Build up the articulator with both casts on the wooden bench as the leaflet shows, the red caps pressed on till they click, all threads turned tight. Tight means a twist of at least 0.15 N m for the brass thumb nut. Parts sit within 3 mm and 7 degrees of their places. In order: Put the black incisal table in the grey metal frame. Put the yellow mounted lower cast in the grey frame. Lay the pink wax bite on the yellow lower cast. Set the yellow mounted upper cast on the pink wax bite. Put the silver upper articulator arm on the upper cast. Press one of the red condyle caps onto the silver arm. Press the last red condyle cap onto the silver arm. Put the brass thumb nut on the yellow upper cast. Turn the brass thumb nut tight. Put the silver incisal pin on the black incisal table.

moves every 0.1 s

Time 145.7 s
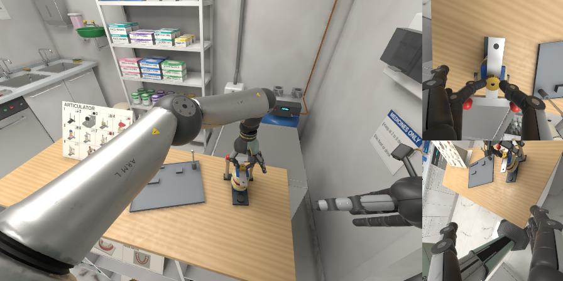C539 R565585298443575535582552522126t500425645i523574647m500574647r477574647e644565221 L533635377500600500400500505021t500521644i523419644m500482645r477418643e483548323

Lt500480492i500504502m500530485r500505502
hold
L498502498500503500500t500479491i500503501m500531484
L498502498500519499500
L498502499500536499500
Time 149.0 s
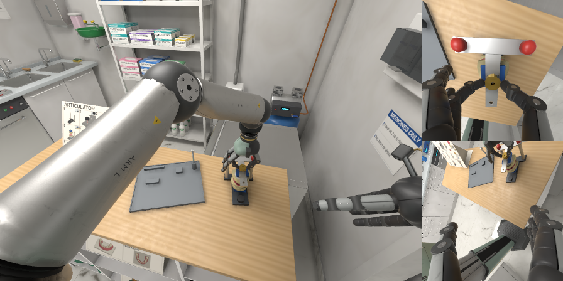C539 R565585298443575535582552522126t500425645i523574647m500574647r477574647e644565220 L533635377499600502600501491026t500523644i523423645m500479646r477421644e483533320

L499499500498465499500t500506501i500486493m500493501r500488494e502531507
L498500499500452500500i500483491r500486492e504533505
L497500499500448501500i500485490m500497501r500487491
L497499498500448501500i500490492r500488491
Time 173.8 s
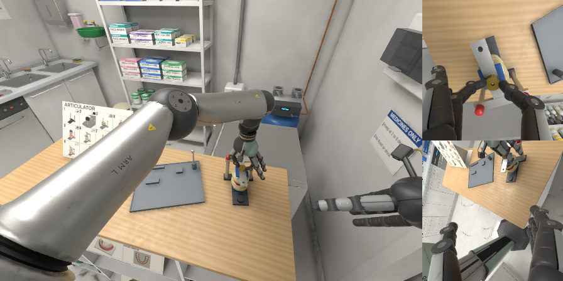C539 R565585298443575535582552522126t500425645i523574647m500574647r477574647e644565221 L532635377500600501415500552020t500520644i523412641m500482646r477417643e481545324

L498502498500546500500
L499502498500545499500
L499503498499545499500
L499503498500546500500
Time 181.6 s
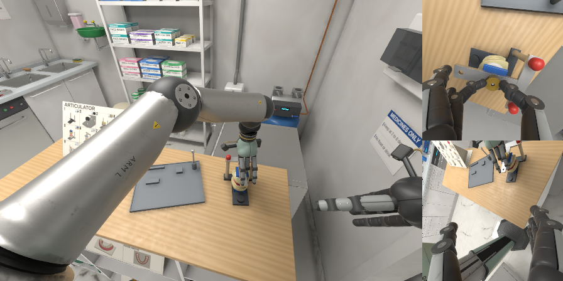C539 R565585298443575535582552522126t500425645i523574647m500574647r477574647e644565221 L532635377499600501486499599021t500521644i523422645m500482646r477423645e482538322

L499503497500546500500
L499503497499546500500
L499503497499546501500
L499503497500546501500
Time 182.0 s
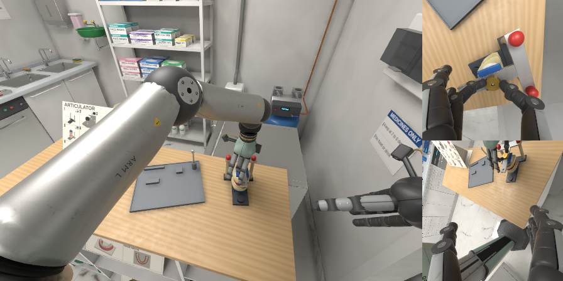C539 R565585298443575535582552522126t500425645i523574647m500574647r477574647e644565221 L533635377498600502559499580021t500521644i523422645m500482646r477423645e483534320

L498503497500546501500
L498504497500545501500
L498504497500536501500
L498504496500526500500
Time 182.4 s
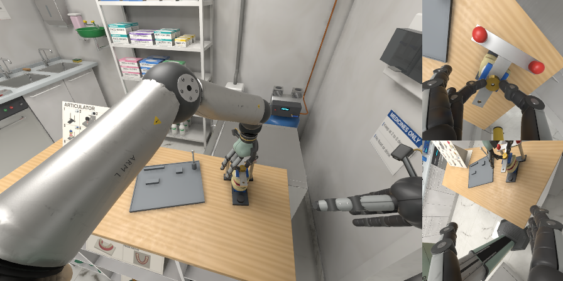C539 R565585298443575535582552522126t500425645i523574647m500574647r477574647e644565221 L533635377499600504595500531021t500521644i523422645m500482646r477423645e483533320

L498504496500521500500
L498504497500520501500
L499504497500519501500t500477490i500501500
L499504497500518501500
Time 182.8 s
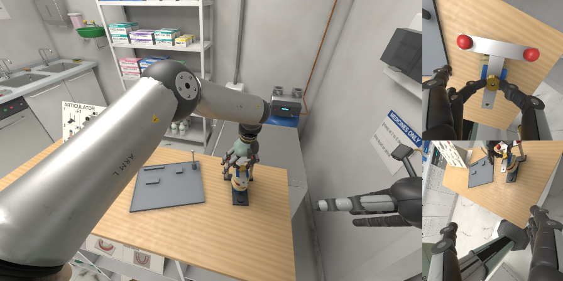C539 R565585298443575535582552522126t500425645i523574647m500574647r477574647e644565221 L533635377499600506600501502021t500520644i523422645m500482646r477423645e482532320

L498504497499512501500
hold
hold
L498499498500500500500t500482493m500528487
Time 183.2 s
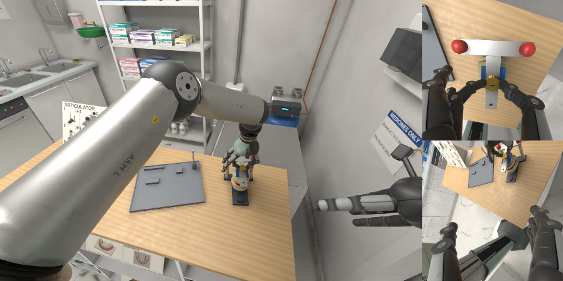C539 R565585298443575535582552522126t500425645i523574647m500574647r477574647e644565221 L533635377499600505600501491021t500520644i523423645m500482646r477423645e482532320

L498499497500501500500t500493498m500511496
Lt500501500m500500501
L498500497499500500500m500499500
L498501498497500500500t500501500
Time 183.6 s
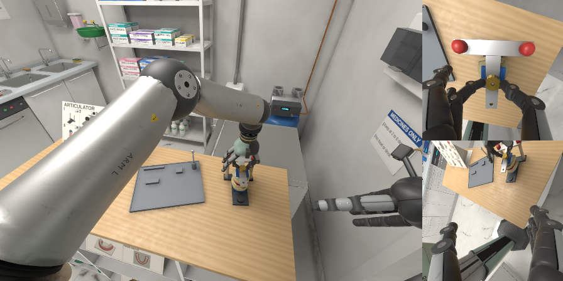C539 R565585298443575535582552522126t500425645i523574647m500574647r477574647e644565220 L533635377499600505600501491024t500522645i523423645m500480647r477423645e482531319

L498501499495496499500m500500499e504518504
L499500499496478499500t500502500i500498499m500498500r500498499e502525506
L499500500499459499500t500507500i500492496m500493500r500492496e501532507
L498500499500450500500t500507500i500484491m500492500r500486492
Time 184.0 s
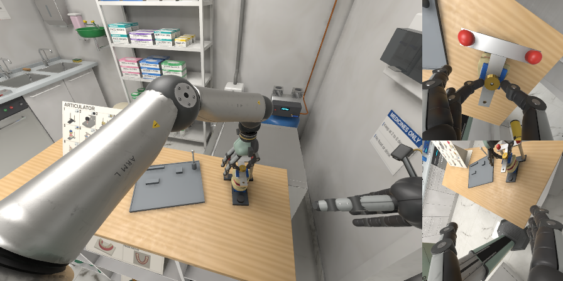C539 R565585298443575535582552522126t500425645i523574647m500574647r477574647e644565221 L533636377501600500597499523031t500525645i523420644m500476647r477420644e482540322

L497499498500448501500t500504500i500485491m500493499r500484490
L498499498500448501500t500502500i500488492m500498500r500487491
L498499497500449501500i500492494m500501500r500490493
L498500497500447501500i500494496r500493495
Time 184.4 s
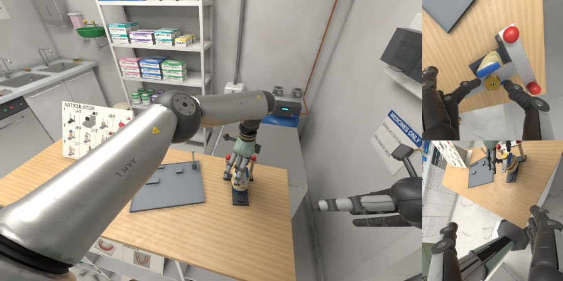C539 R565585298443575535582552522126t500425645i523574647m500574647r477574647e644565220 L533636377500600500553500585040t500529645i523404634m500471647r477403634e482547323

L498500498500448500500i500495497r500494496e505507497
L498500498500448500500i500496497e502501499
L497498499500448501500e504500499
L497499498500448501500r500499499e505501498
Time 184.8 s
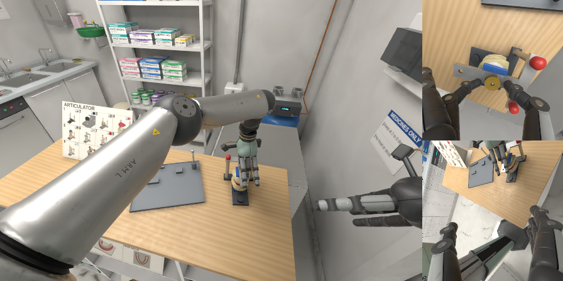C539 R565585298443575535582552522126t500425645i523574647m500574647r477574647e644566221 L533636377500600499486501599039t500529645i523399630m500472647r477399630e483548323

L498499498500448500500i500499499
L498499498501448500500e503504498
Re499502501 L498500498500448501500e504500499
L498499498500448500500
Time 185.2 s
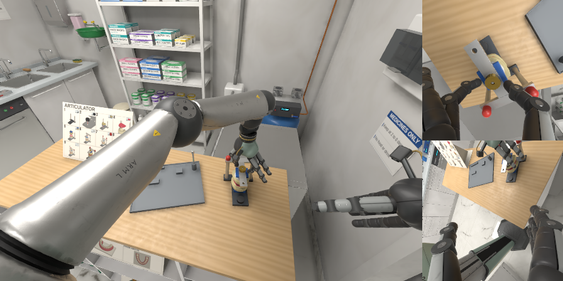C539 R565585298443575535582552522126t500425645i523574647m500574647r477574647e644565220 L533636377500600500415500553039t500529645i523398629m500472647r477399631e483548323

L498500498500451500500e503503498
L498499498500469500500
L497499498500489500500
hold
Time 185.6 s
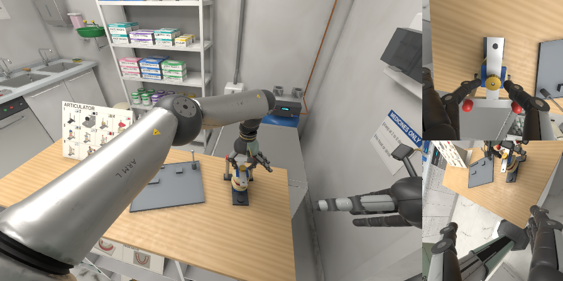C539 R565585298443575535582552522126t500425645i523574647m500574647r477574647e644566221 L533636377500600500400500508039t500529645i523398629m500472647r477399631e483548323

L498499498
hold
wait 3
L498499497
hold
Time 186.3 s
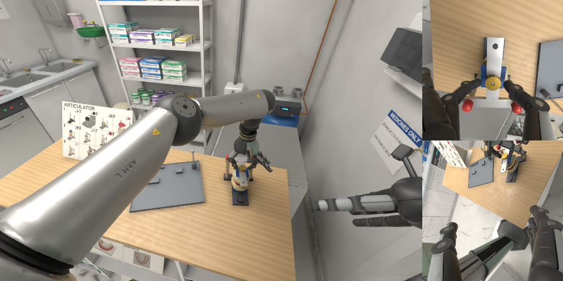C539 R565585298443575535582552522126t500425645i523574647m500574647r477574647e644566221 L533636377500600500400500508039t500529645i523398629m500472647r477399631e483548323

L498499498
hold
Lt500497500m500503500
L497498498501500500500t500494500m500507500
L497497498t500490500m500510500
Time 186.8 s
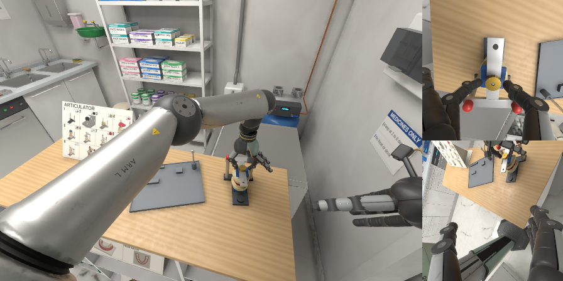C539 R565585298443575535582552522126t500425645i523574647m500574647r477574647e644566221 L533636377500600500400500508036t500528645i523398629m500474647r477399631e482547323

Lt500497500m500504499r500499499
Lt500491497i500504503m500514495r500501501
Lt500484494i500506505m500524490r500504503
Lt500480492i500506505m500529486r500506505
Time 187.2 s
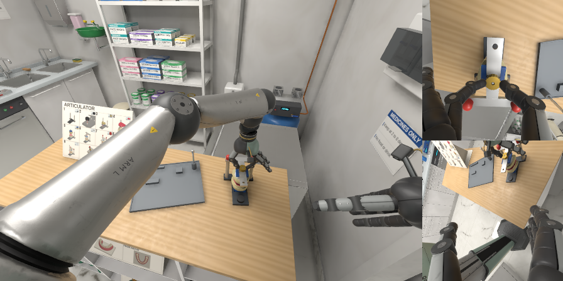C539 R565585298443575535582552522126t500425645i523574647m500574647r477574647e644566221 L533635377500600500400500508022t500521644i523401632m500482645r477401632e482547323

Li500506505m500528487r500507505
L497499499500498500500t500480492i500506505m500528487r500506505
L497500500500495500500t500484494i500507505m500523490r500506504
L497503500500495500500t500491497i500507504m500515494r500505503
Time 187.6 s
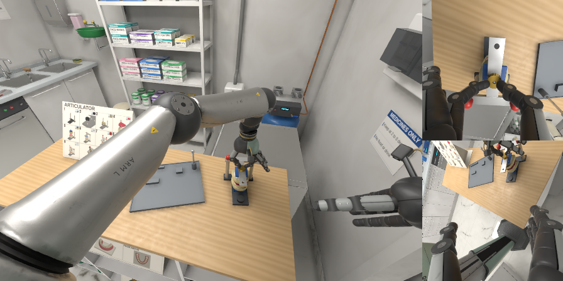C539 R565585298443575535582552522126t500425645i523574647m500574647r477574647e644566221 L533634377500600501400500505010t500516642i523408638m500488644r477408638e482547323

L497504499t500490496i500504503m500517493r500503502
L497505499500499500500t500489496i500504503m500518492r500503502
Lt500488495m500519491r500504502
Lt500487495i500499499m500520491r500502501
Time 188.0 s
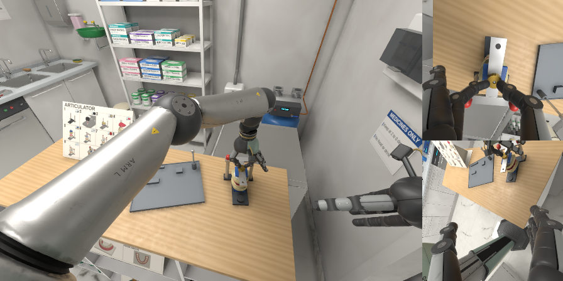C539 R565585298443575535582552522126t500425645i523574647m500574647r477574647e644566222 L533634378500600501400500503010t500516643i523413642m500488644r477413641e482547324

Lm500521490r500502501
Lt500486494i500499499m500522489r500504502
L496506499t500485494i500503502m500523489
L496507499499499500500
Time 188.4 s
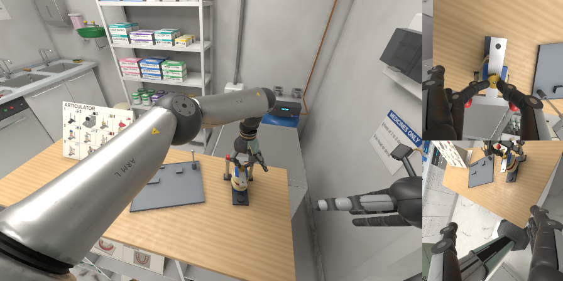C539 R565585298443575535582552522126t500425645i523574647m500574647r477574647e644566222 L533634378500600501400500503010t500516643i523413641m500488644r477417643e482547324

L496508500i500504502r500503501
L497508500i500501500r500503501
L497509501i500501500r500503501
L497510500i500503501r500502501
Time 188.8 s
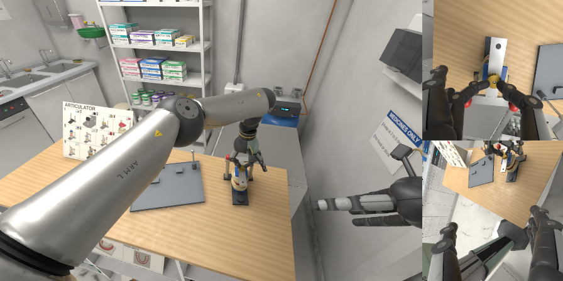C539 R565585298443575535582552522126t500425645i523574647m500574647r477574647e644566222 L533634378500600500400500502010t500516643i523416642m500487644r477421644e484548323

L497511500
Li500504502
Li500504502
hold
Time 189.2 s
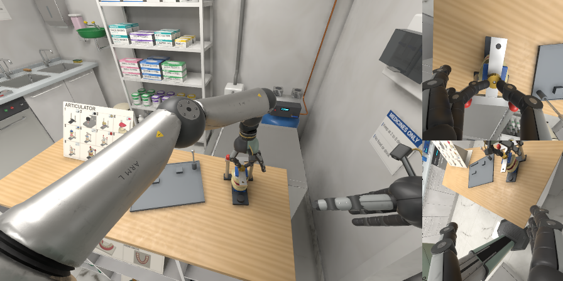C539 R565585299443575535582552522126t500425645i523574647m500574647r477574647e644566223 L533634378500600500400500502010t500516643i523421645m500487644r477422645e484549324

hold
L497512500
L497514501500501500500
L498514502
L498514503e507509497
Re501500498 L498515502e504507498
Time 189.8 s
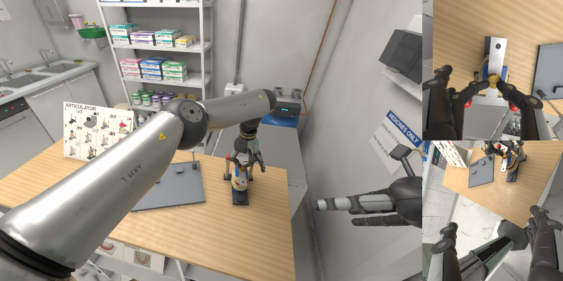C539 R565586299443575535582552522126t500425645i523574647m500574647r477574647e644566223 L533635379500600500400500502010t500516643i523422645m500487644r477422645e486550323

L498516502e500506500
Le499507500
hold
hold
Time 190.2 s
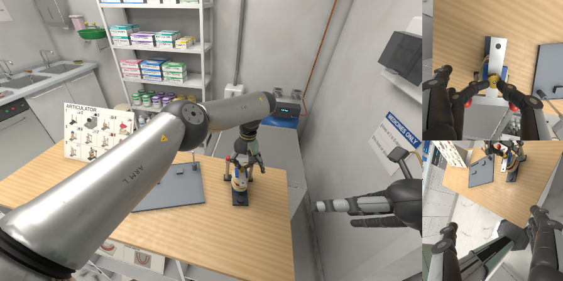C538 R565586299443574535582552523126t500425645i523574647m500574647r477574647e644567223 L533636379500600500400500502010t500516643i523422645m500487644r477422645e486550323

L498514502
L498511502
L498505502
L498498502
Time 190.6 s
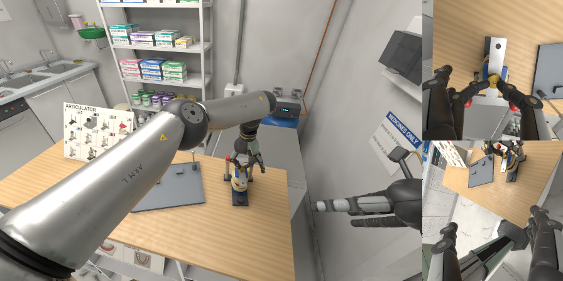C539 R565586299443575535582552522126t500425645i523574647m500574647r477574647e644567222 L533636379500600500400500502010t500516643i523422645m500488644r477422645e486549323

L498491502500500500500e500490499
L498486500
L498484498
L498486497m500522488
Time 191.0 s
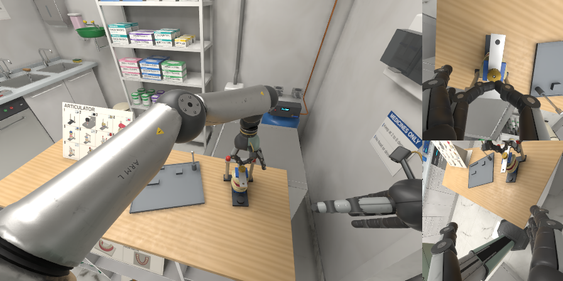C539 R565586298443575535582552522126t500425645i523574647m500574647r477574647e644566220 L533632378499600500400500502000t500511641i523422645m500498640r477422645e484545321

L497494496t500486494m500516492
Lt500506504i500475484m500489507r500475484
Lt500503503m500493506
L498501499t500501503m500496505
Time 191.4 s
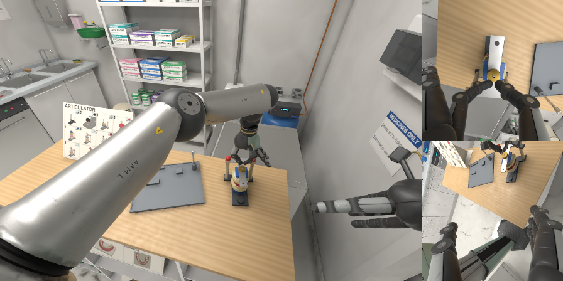C539 R565586298443575535582552522126t500425645i523574647m500574647r477574647e644567220 L533630378500600500400500502003t500513644i523401632m500492646r477401632e484544322

Lt500498501m500502501
Lt500496500m500504500
L498498497t500495500m500504500
L498496497
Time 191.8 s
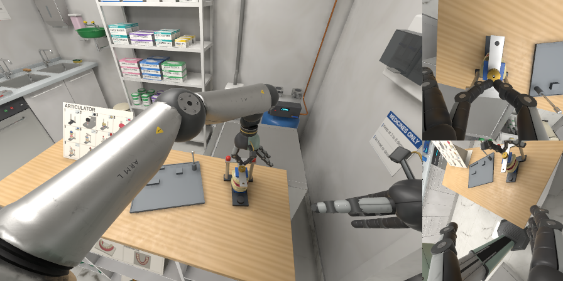C539 R565586298443575535582552522126t500425645i523574647m500574647r477574647e644566220 L533630378500600500400500502000t500510645i523398630m500494647r477398629e484544322

L498495497t500496500
L497492497t500494497i500501501m500511495r500502502
L497490496501500499500t500497498i500504503m500507497r500505504
L497492496t500497498i500505504r500505504
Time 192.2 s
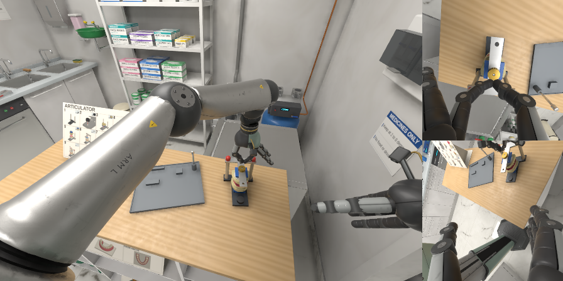C539 R565586298443575535582552522126t500425645i523574647m500574647r477574647e644567220 L533627377500600501400500502000t500509645i523401633m500495647r477401632e482542322

L497495496t500497499r500504503
Li500505504r500505504
Lr500505504
hold
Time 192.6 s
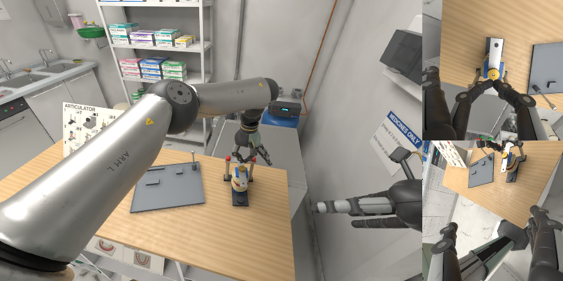C539 R565586298443575535582552522126t500425645i523574647m500574647r477574647e644567220 L533626377500600501400500502000t500509645i523406636m500495647r477406637e481540322

Lr500502501
L497500499500499500500t500498499m500504498r500500499
L497501499500497500500t500506500i500497497m500495500r500496497
L497504499500494500500t500517500i500493494m500482500r500492494
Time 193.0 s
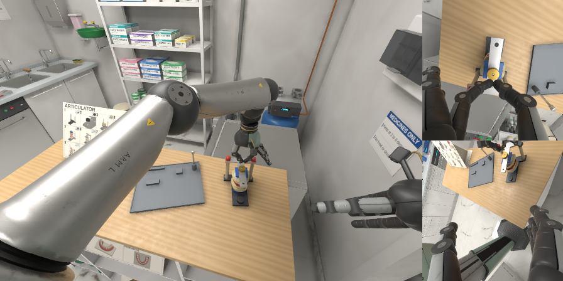C539 R565586298443575535582552522126t500425645i523574647m500574647r477574647e644567220 L533627377500600500400500499001t500512645i523406636m500493647r477405635e482541322

L497508499500491500500t500522500i500491492m500475500r500491493
L497511499500491500500t500518500
L498511499500494500500i500496497r500496497
L498511498500497500500m500496500
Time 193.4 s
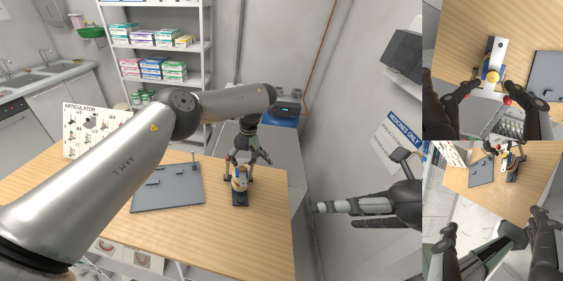C539 R565586298443575535582552522126t500425645i523574647m500574647r477574647e644567220 L532631378500600500401500488043t500531645i523397629m500470647r477397629e482545323

L498512498t500502500
L498511498
L498510498500500500500
L498508498
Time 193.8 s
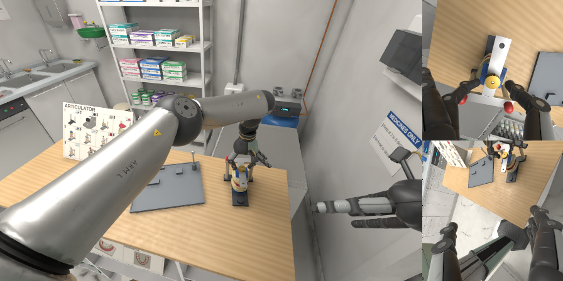C539 R565586298443575535582552522126t500425645i523574647m500574647r477574647e644567220 L532637378500600500401500488044t500532645i523397629m500470647r477397629e483548323

hold
hold
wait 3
L497499498
hold
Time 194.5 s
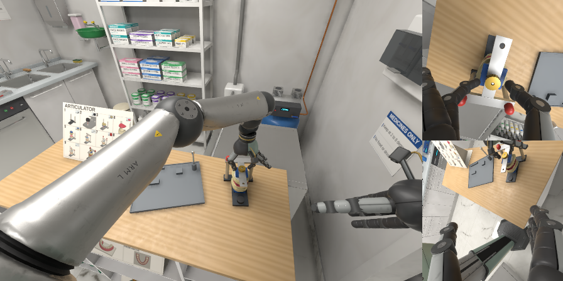C539 R565586298443575535582552522126t500425645i523574647m500574647r477574647e644567220 L532637378500600500401500488044t500532645i523397629m500470647r477397629e483549323

hold
L498498498t500499500m500501500
L498497498t500497499m500504499
Lt500491498i500502502m500514497r500502502
